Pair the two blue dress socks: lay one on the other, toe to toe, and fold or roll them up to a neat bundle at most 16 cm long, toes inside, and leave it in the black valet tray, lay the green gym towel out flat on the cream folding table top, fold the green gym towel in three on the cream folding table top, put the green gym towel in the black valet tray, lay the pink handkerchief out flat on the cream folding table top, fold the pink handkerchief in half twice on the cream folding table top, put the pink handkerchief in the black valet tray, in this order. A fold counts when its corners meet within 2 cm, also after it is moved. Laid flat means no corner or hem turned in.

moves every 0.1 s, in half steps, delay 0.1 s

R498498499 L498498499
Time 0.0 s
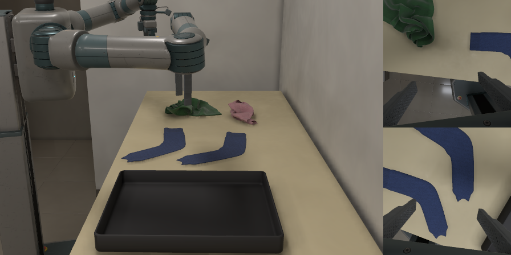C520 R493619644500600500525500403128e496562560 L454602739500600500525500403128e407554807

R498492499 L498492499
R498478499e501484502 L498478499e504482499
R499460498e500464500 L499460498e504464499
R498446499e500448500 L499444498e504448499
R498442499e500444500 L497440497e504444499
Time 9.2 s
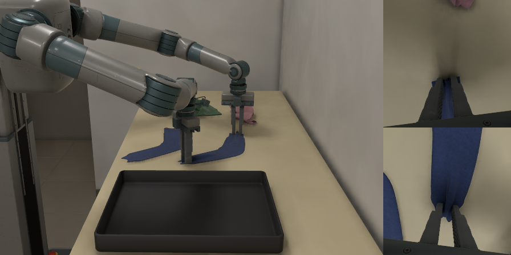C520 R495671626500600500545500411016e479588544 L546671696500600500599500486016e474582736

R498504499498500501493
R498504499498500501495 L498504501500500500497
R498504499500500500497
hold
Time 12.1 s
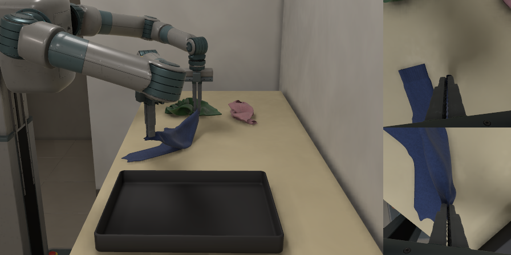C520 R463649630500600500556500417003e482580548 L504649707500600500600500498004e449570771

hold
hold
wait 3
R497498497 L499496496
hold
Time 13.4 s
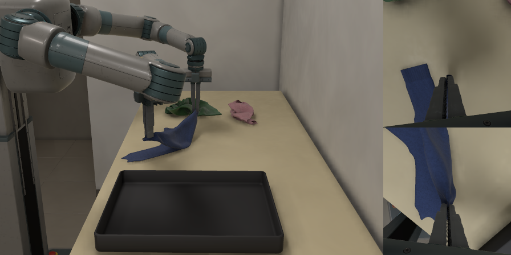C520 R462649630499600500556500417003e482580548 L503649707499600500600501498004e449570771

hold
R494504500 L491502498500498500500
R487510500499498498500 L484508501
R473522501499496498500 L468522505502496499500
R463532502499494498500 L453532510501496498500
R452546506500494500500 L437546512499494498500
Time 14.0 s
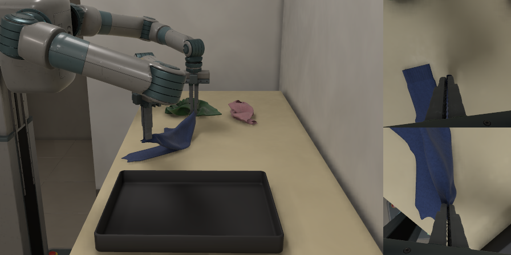C520 R459652630500600500557500418003e482582549 L499652708500600501600500500004e446572773

R445552505500494500500 L427552515500494500500
R443556506500494500500 L425556515500492500500
R445556505502494499500 L429554514500492500500e462512521
R454550505502494499500 L441550511
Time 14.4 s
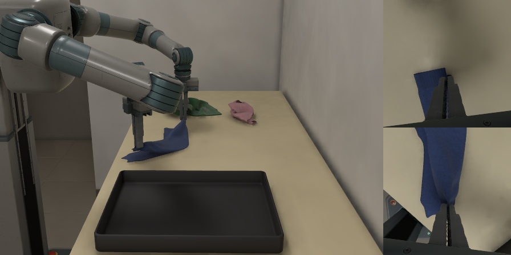C520 R451660632500600499560499420003e480588552 L489660710500600500600500503004e440574776

R463542502 L452542508500496500500
R475530501500496500500 L468530505
R485520500 L480518502
hold
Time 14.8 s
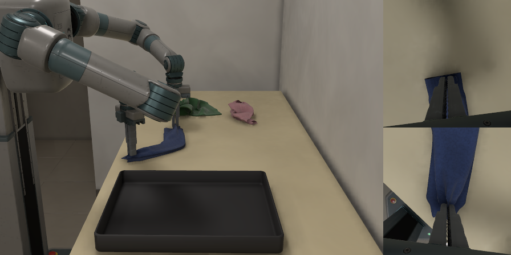C520 R445668632500600500562500421003e478595554 L481668712500600500600500506004e435576779

hold
L498498499
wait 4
R497498497500500500540 L499498498500500500540
R497498497500500500540 L499498498500500500540
R498500499500500500540 L499498498500500500540
R498500499500500500540 L498498499500500500540
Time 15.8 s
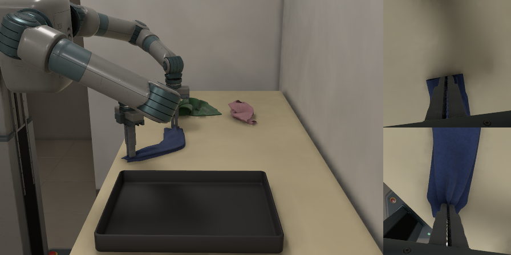C520 R445668632500600500562500421003e478596555 L481668712500600500600500506004e435577779

R498500499500500500540 L498498499500498500540
R499498498500500500540 L498498499500498500540
R499498498500500500516 L498498499500500500540
L499498498500500500516
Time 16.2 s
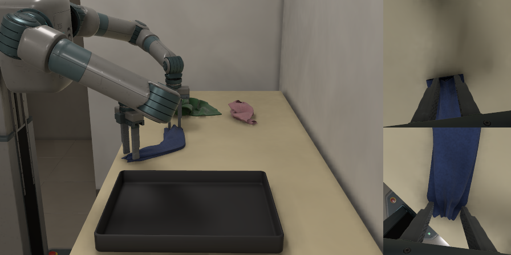C520 R445669632500600500562500421057e477596555 L481668712500600500600500506044e435577779

hold
hold
R498498499 L498496499
R498496499
R498490499 L498488499
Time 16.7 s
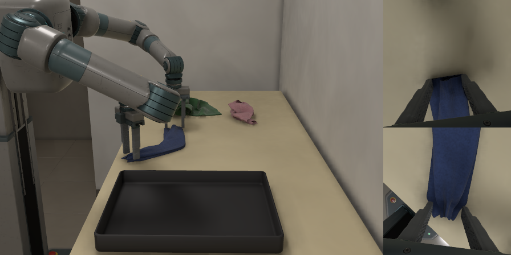C520 R445668632500600500562500421060e478596555 L481668712500600500600500506060e435577779

R498478499 L498478499
R498462499500502500500 L498462501
R500446500500504500500 L498446501
R510436505500514500500 L498432507
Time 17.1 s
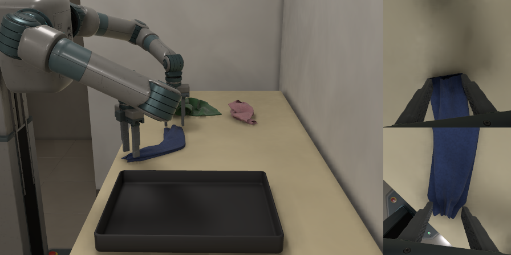C520 R445665632500600500561500421060e479593555 L481665712500600500600500506060e434574780

R525432514500526500500 L498422513
R546434522500544500500 L499418525
R566436533502562499500 L497416534
R580440539500578500500 L500416542
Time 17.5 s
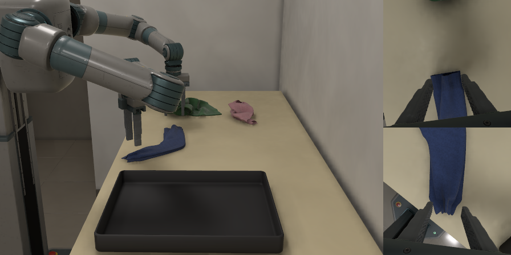C520 R450653635500600500547500412060e481587557 L481652715500600500600500506060e430568783

R588442543500586500500 L499414548
R590442545500588500500 L500414550
R590442545501588498500 L498414551e464456521
R585444542501584498500 L499418546
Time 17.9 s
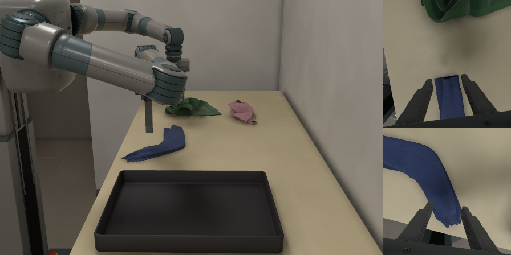C520 R465644643499600500499500400060e483582561 L481638723500600500600500506060e424562787

R578450538501578498500e513460530 L498424542
R561460532500562500500e514452525 L499438534
R546470522502546499500e510460520 L498456523
R527480513502528499500 L498474513
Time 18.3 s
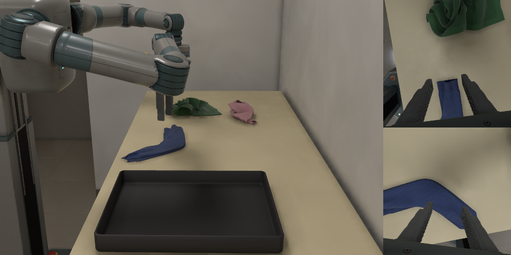C520 R478636649499600500456499410060e485575566 L481626731500600500600500506060e419557789

R512490505501514498500 L497486505
hold
hold
hold
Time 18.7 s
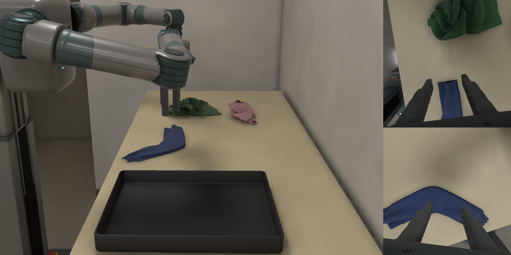C520 R481634651500600500448500414060e485574566 L481623732500600500600500506060e419556790

R496512499
R492530502
R487564504500498500500
R481590507
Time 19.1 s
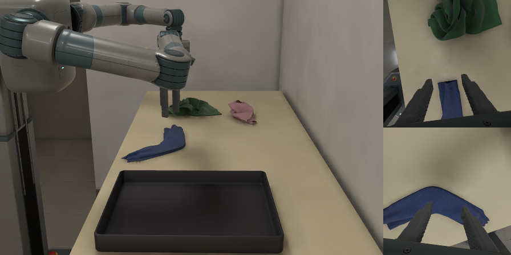C520 R480637651500600500448500414060e485577567 L481623732500600500600500506060e419556790

R478612511
R476618511
R480612510500498500500
R483598507
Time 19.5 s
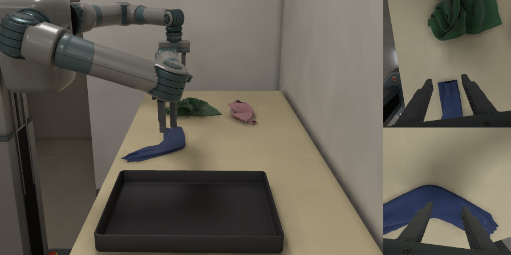C520 R477656653500600500449500414060e481589569 L481623732500600500600500506060e419556790

R488576503
R492556500
R496538499
R498524499
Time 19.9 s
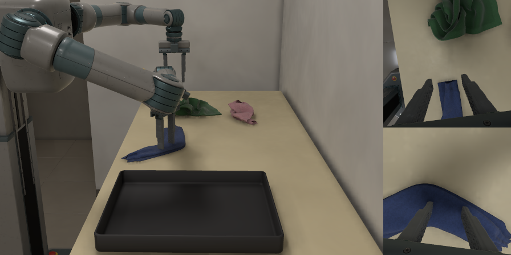C520 R475669654500600500450500414060e479595570 L481623732500600500600500506060e419556790

R499512498
hold
hold
hold
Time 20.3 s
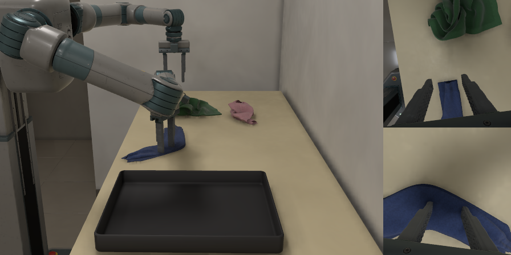C520 R475671654500600500450500413060e479595569 L481623732500600500600500506060e419556790

hold
hold
R499504498500500500492
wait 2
R497504497500500500492
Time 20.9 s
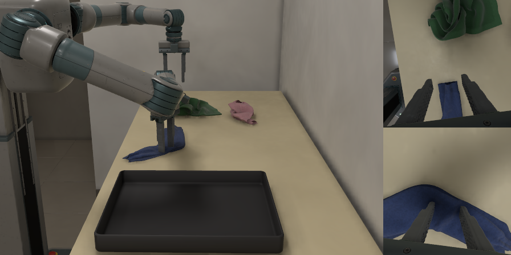C520 R475671654500600500450500413052e479595570 L481623732500600500600500506060e419556790

hold
R497504497500500500492
hold
R497504497500500500492
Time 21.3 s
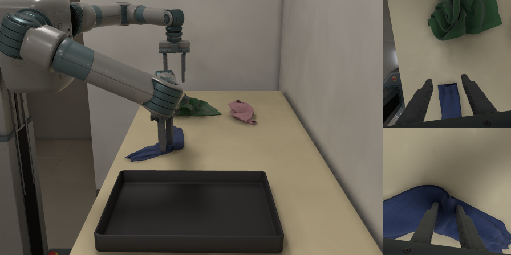C520 R475671654500600500450500413036e479595569 L481623732500600500600500506060e419556790

hold
R499504496500500500492
hold
R499504498500502500492
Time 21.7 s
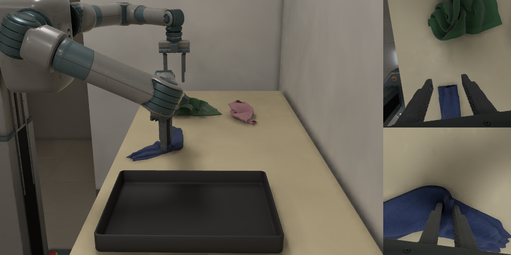C520 R475671654500600500450500413021e479595569 L481623732500600500600500506060e419556790

hold
R498504499500500500494
hold
R497504497498500501497
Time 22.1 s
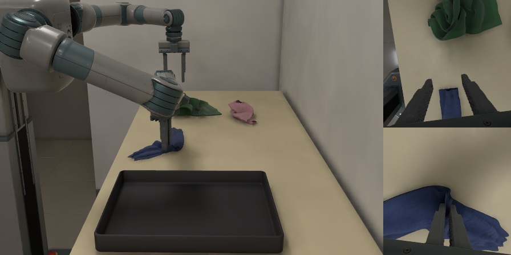C520 R475671654500600500450500413008e479595569 L481623732500600500600500506060e419556790

hold
hold
R497504497500500500500
hold
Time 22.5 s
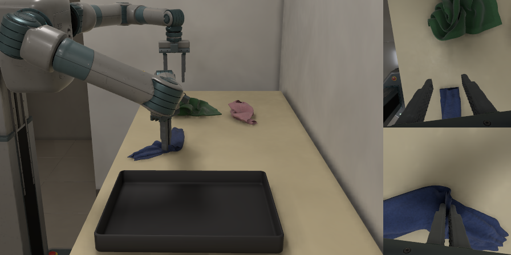C520 R475671654500600500450500413007e479595570 L481623732500600500600500506060e419556790

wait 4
R497498497499500498500
R493488498
R490470501496502495500
R487450504495502491500
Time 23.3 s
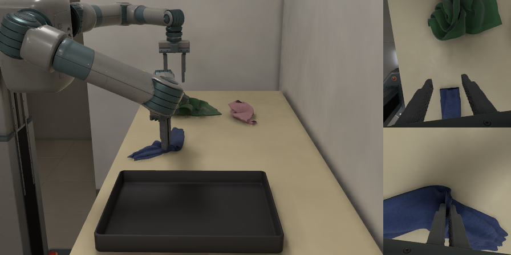C520 R475669654501600499450500413007e479594570 L481624732500600500600500506060e419556790

R483430505492502488500
R482420501492502486500
R483414490492504486500
R488412474490506486500
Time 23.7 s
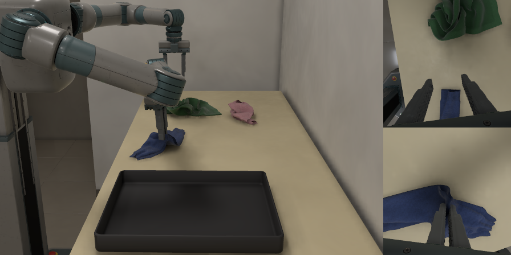C520 R472657655509599495449500414007e482587575 L481623732500600500600500506060e419556790

R498414449490510488500e524422489
R506414427491514490500e528394473
R513414409491516490500e526378455
R515414400489518491500e519388444
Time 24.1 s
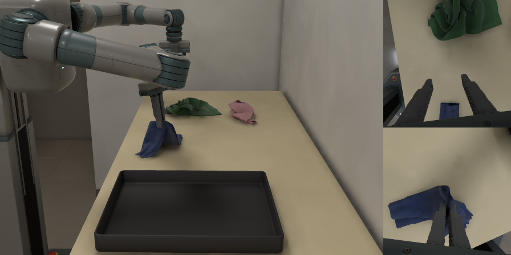C520 R473643644516598489443500418007e486571571 L481624732500600500600500506060e419556790

R515414396489520491500e512382440
R517416395489520491500e506388434
R517416395488520489500e499380434
R517416393488520489500e491386434
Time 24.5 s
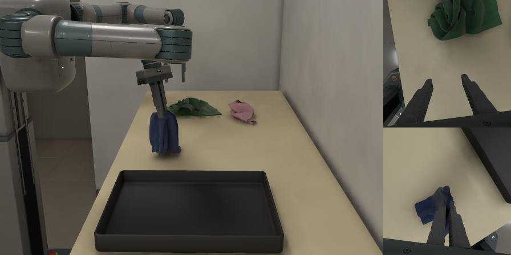C520 R476630629519596482435499424007e488557562 L481623732500600500600500506060e419556790

R517418393490520488500e485396425
R516422391491520490500
R515436385493522492500
R515448381496522495500
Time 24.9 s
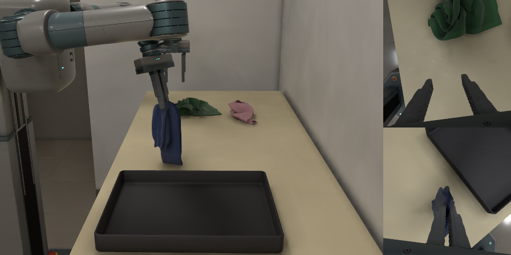C520 R479615609524594474426500433007e484537546 L481623732500600500600500506060e418556790

R513466373497524497500
R512478369500524500500
R511486366500526500500e442494371
R510490364501526502500e433498370
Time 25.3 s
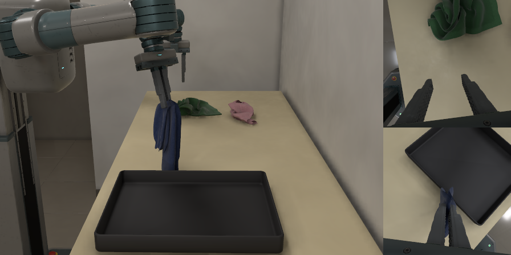C520 R482611587521593471417501444007e476534523 L481623732500600500600500506060e418556790

R510492364500528500500e427500378
R510492364501526502500
R511490366500526500500
R510490364500526500500
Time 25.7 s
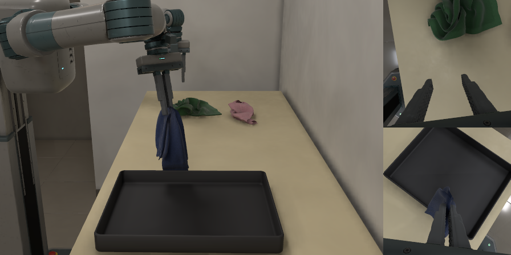C520 R484609564515594469410500457007e463535502 L481623732500600500600500506060e418556790

R510492364498526501500
R510492364498526501500e410508412
R510492364498526501500
R511490366498526499500
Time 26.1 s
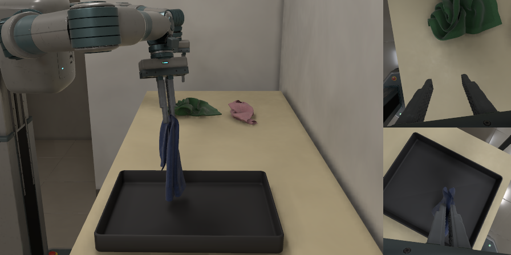C520 R487608541510594467404500472007e447536486 L481623732500600500600500506060e418556790

R511490366498526499500
R511490366498526499500
R511490366498526499500
R510492368496526499500e435510463
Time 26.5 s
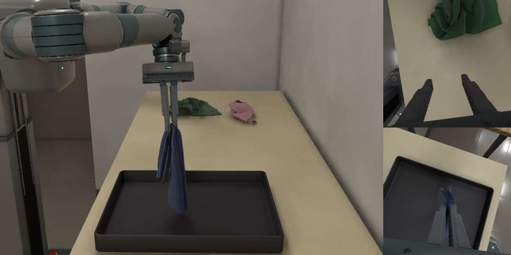C520 R489607519505594465401500487007e433540476 L481623732500600500600500506060e418556790

R508492377496524499500e449506473
R508492391496522499500
R506492419498516499500
R503494445498510499500
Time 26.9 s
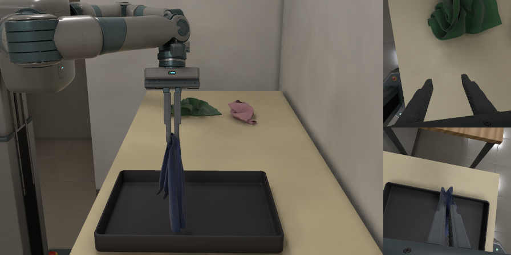C520 R491606499500593464400500500007e424541471 L481623732500600500600500506060e418556790

R502496472498506499500
hold
hold
hold
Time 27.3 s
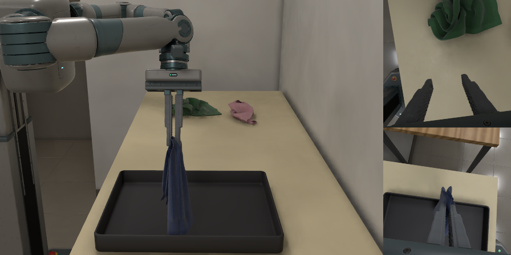C520 R491606496499593463400500502007e423541471 L481623732500600500600500506060e418556790

hold
hold
hold
hold
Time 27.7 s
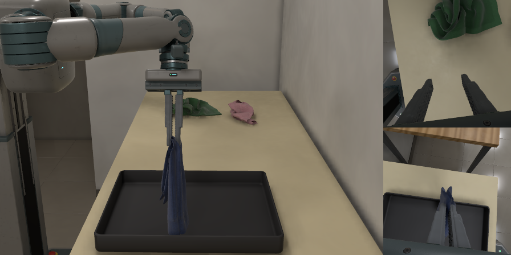C520 R491606496499593463400500502007e423541471 L481623732500600500600500506060e418556790

R497498503
hold
hold
hold
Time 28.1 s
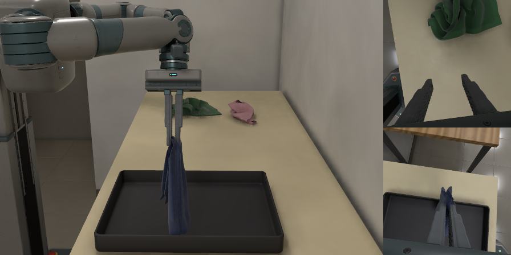C520 R491606496499593463400500502007e423541471 L481623732500600500600500506060e418556790

hold
hold
B501500500
B508504500
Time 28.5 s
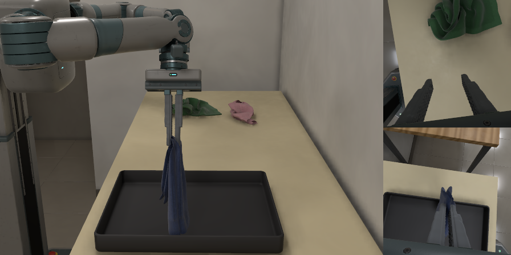C520 R491606496499593463400500502007e423541471 L481623732500600500600500506060e419556790

B521509499
B534515499
R510500505 B540517500
B538517500
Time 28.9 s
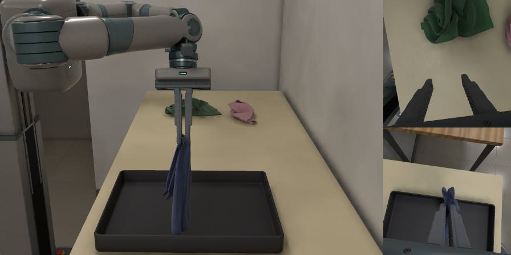C520 R503606501499593463400500502007e435541476 L493623736500600500600500506060e431556794

B527512500
hold
hold
hold
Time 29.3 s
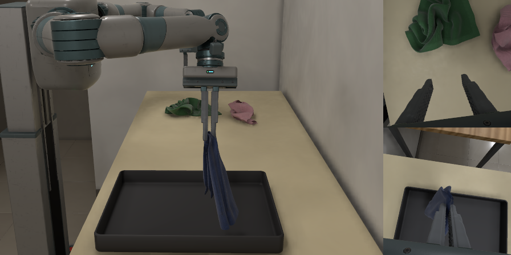C520 R510606504499593463400500502007e441541478 L500624740499600500600501506060e437556798

hold
hold
hold
hold
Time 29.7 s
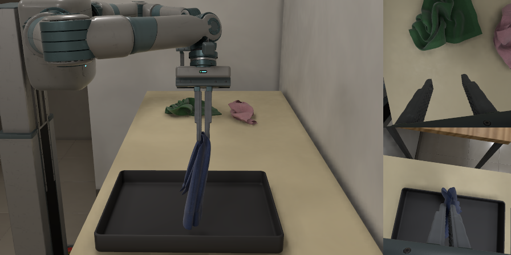C520 R510606504499593463400500502007e441541478 L500624739500600500600500506060e437556797

hold
hold
L496496499
hold
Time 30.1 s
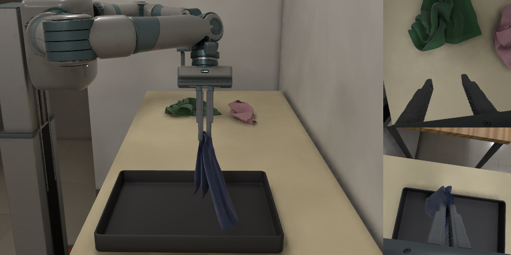C520 R509605504499593463400500502007e441541478 L499623739500600500600500506060e437556797

hold
hold
hold
hold
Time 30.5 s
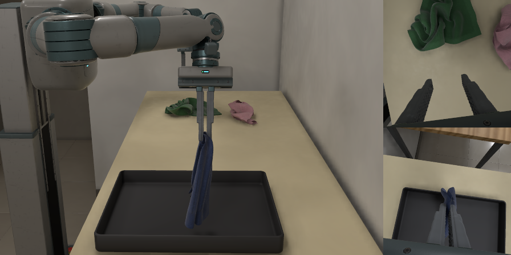C520 R510606504499593463400500502007e441541478 L500623739500600500600500506060e437556797

hold
hold
hold
hold
